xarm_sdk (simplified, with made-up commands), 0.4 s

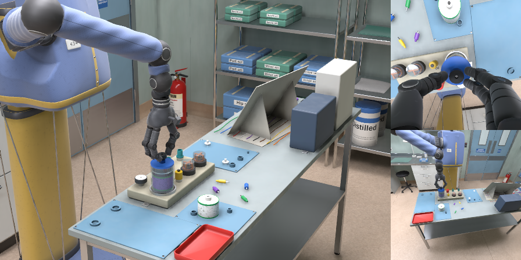R 667 -215 148, -1 0 -100, -24 -97 0, 35, tips 0 -29 176, 15 28 178, -15 29 178. Base. Camera 1766 -1876 1052, -46 80 -38, 87 50 0
arm.set_servo_cartesian([666.8, -214.7, 147.5, -180.0, 0.5, -13.9])
arm.set_gripper_position(195)
arm.move_thumb(0.0, -29.2, 176.4)
arm.move_index(15.2, 28.0, 177.6)
arm.move_middle(-15.2, 28.5, 178.3)
base.move(0.0, 0.0, 0.0)

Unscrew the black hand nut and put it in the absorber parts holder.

arm.set_servo_cartesian([669.0, -214.7, 147.3, -180.2, 0.2, -60.5])
arm.set_gripper_position(197)
arm.move_thumb(0.0, -29.2, 176.5)
arm.move_index(15.2, 28.1, 177.6)
arm.move_middle(-15.2, 28.3, 177.9)
base.move(0.0, -0.1, 0.0)
